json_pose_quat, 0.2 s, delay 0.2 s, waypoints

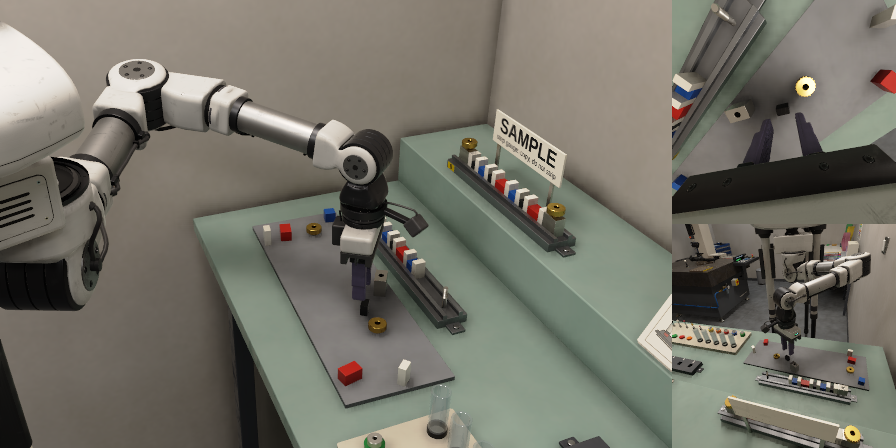R 681 -82 62, 1 0 -100, -82 -57 -1, 32. Base. Camera 5 -752 751, 58 63 -52, 74 -67 1
{"arm": {"position": [0.681, -0.082, 0.062], "rotation": [0.002, -0.887, 0.462, -0.004], "gripper": 0.032}, "base": [0.000, 0.000, 0.000]}

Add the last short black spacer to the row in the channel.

{"arm": {"position": [0.683, -0.082, 0.036], "rotation": [0.001, -0.888, 0.460, -0.002]}, "base": [-0.001, 0.000, 0.000]}
